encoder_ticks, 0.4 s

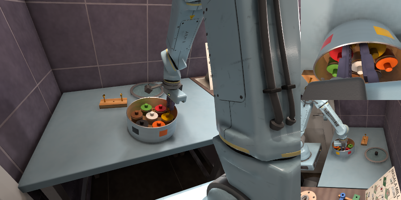R joints -11 21 -18 124 0 42 57, 457 -24 73, 0 0 -100, -99 -13 0, 14. Torso joints 478. Camera 17 188 402, 81 -24 -53, -28 -96 0
1921,2289,1843,3459,2053,2524,2696,14,478

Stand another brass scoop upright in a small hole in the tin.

1907,2264,1853,3414,2000,2602,2653,14,478
